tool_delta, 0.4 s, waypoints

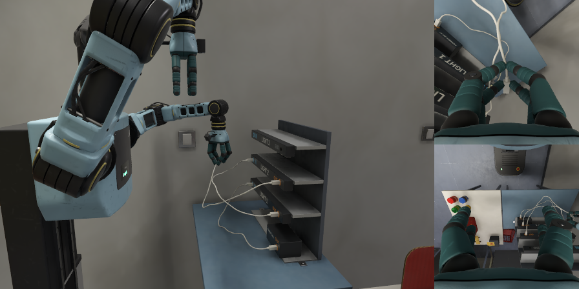R -82 -11 684, 0 100 0, -14 0 99, 112, tips 19 -66 131, 19 66 131, -19 66 131, -19 -66 131. L 8 272 1095, 2 100 2, -83 0 55, 0, tips 19 6 132, 19 -8 132, -19 -11 131, -19 12 131. Base. Camera 564, 0 18 98, 100 0 0

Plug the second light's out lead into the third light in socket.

R500500500 L443500436502498557500t500477486i500534478m500530482r500470482 B500500500
